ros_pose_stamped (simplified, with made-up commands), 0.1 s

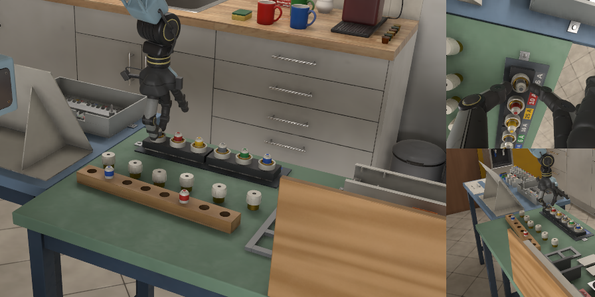R 848 123 67, 3 1 -100, 97 24 3, 34, tips 0 -30 176, 30 124 158, 0 27 179, -30 124 158. Camera -410 -792 742, 79 45 -43, 51 -86 5
pose: {position: {x: 0.8478, y: 0.1230, z: 0.0667}, orientation: {x: 0.615, y: 0.788, z: 0.015, w: 0.008}}
gripper: {position: 0.0338}
thumb: {thumb_x: 0.0000, thumb_y: -0.0298, thumb_z: 0.1762}
index: {index_x: 0.0303, index_y: 0.1238, index_z: 0.1576}
middle: {middle_x: 0.0000, middle_y: 0.0273, middle_z: 0.1787}
ring: {ring_x: -0.0303, ring_y: 0.1239, ring_z: 0.1576}

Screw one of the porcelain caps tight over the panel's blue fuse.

pose: {position: {x: 0.8467, y: 0.1194, z: 0.0842}, orientation: {x: 0.615, y: 0.788, z: 0.015, w: 0.008}}
gripper: {position: 0.0441}
thumb: {thumb_x: 0.0000, thumb_y: -0.0349, thumb_z: 0.1762}
index: {index_x: 0.0303, index_y: 0.1239, index_z: 0.1573}
middle: {middle_x: 0.0000, middle_y: 0.0332, middle_z: 0.1787}
ring: {ring_x: -0.0303, ring_y: 0.1244, ring_z: 0.1570}
